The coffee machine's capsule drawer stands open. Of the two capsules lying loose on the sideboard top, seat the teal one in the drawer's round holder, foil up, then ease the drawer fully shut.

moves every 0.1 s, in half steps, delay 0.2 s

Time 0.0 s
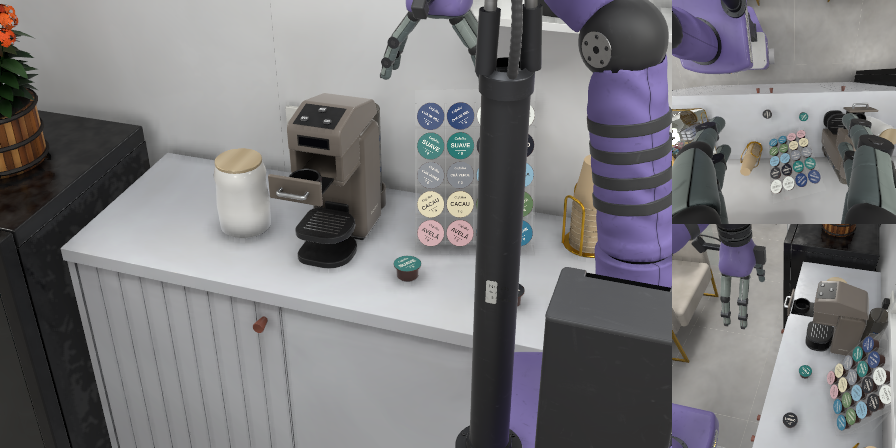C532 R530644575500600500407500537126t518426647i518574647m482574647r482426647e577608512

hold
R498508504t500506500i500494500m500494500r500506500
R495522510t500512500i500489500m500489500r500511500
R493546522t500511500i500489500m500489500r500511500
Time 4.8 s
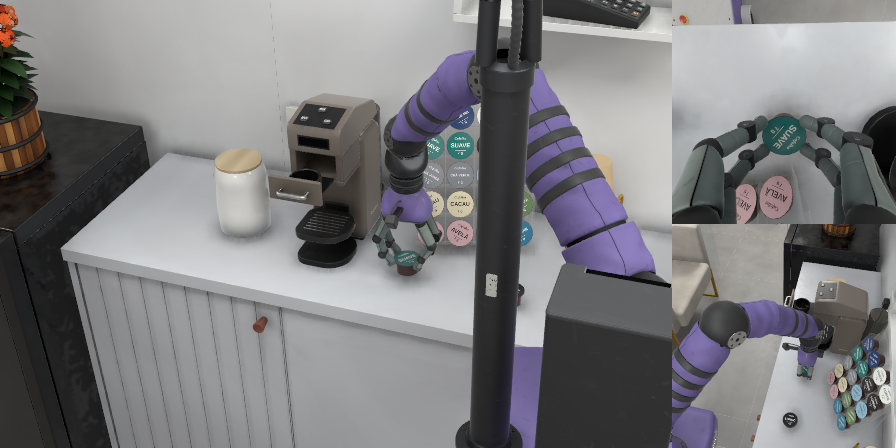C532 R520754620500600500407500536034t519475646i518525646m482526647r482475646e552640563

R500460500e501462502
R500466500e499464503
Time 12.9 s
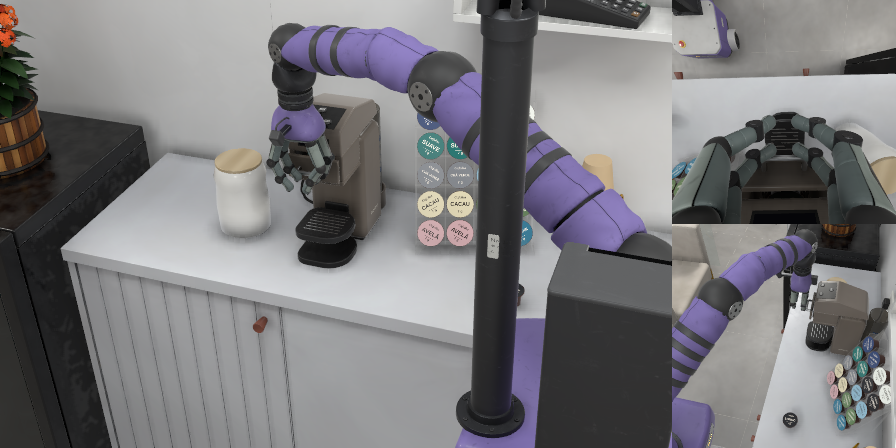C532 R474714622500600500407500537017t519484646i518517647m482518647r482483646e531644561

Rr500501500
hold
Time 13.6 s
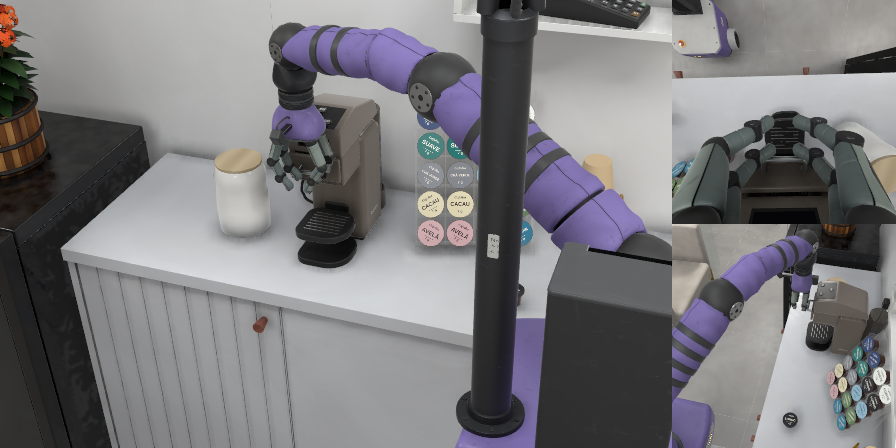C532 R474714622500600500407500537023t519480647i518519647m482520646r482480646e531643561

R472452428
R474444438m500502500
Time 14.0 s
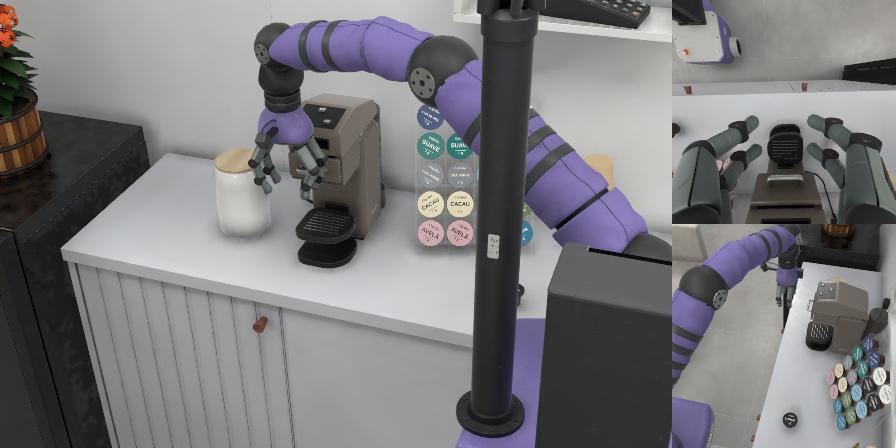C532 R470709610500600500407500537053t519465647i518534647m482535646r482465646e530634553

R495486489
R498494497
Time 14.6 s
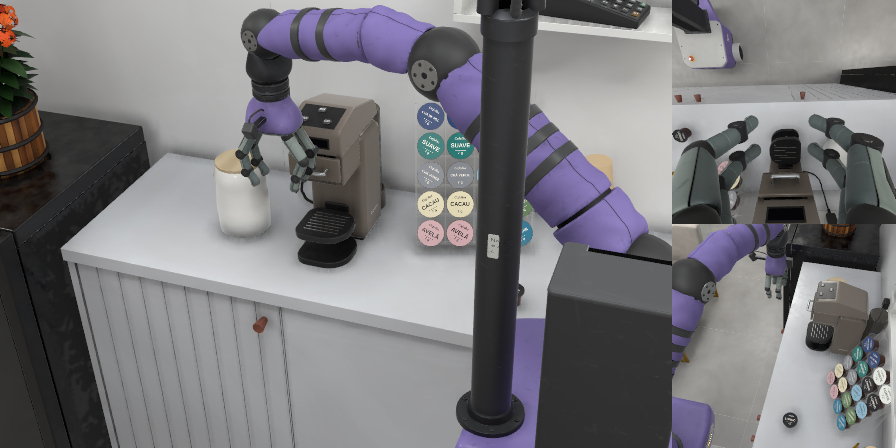C532 R466700602500600500407500537055t519464647i518536647m482536646r482464646e530630549

hold
hold
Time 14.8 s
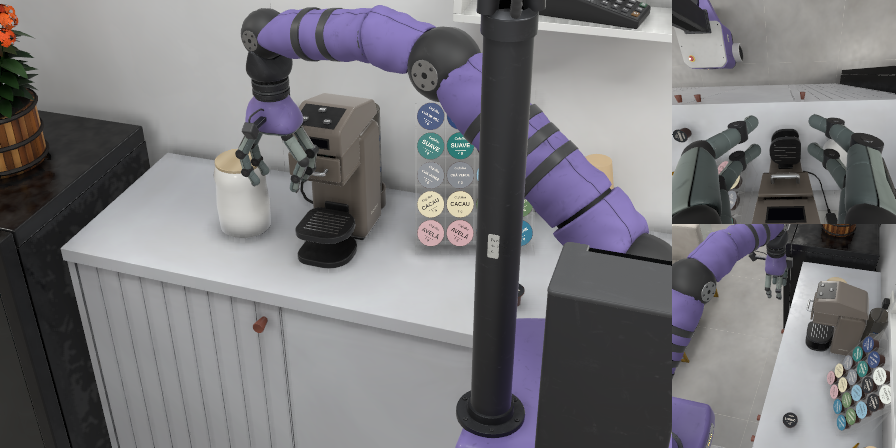C532 R466700602500600500407500537055t519464647i518536647m482536646r482464646e530630549

hold
hold
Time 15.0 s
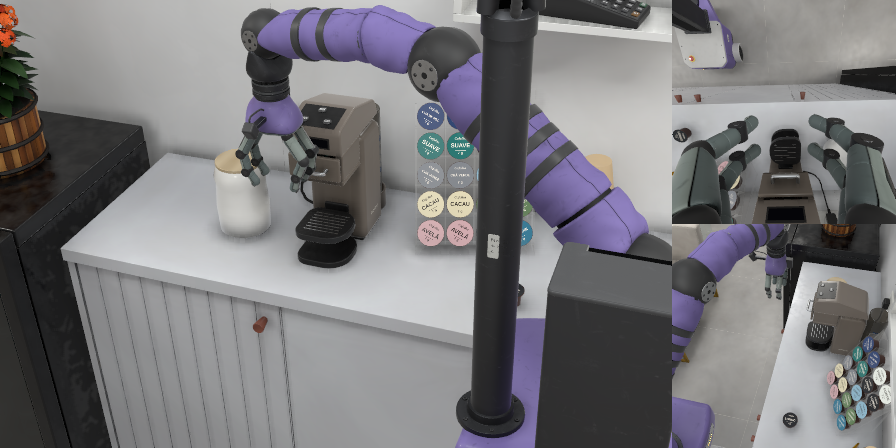C532 R466700602500600500407500537055t519464647i518536647m482536646r482464646e530630549

hold
hold
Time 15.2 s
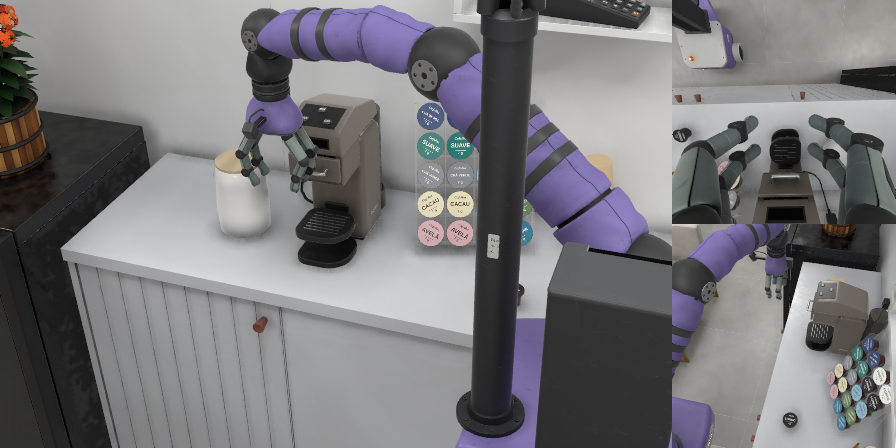C532 R466700602500600500407500537055t519464647i518536647m482536646r482464646e530630549

done
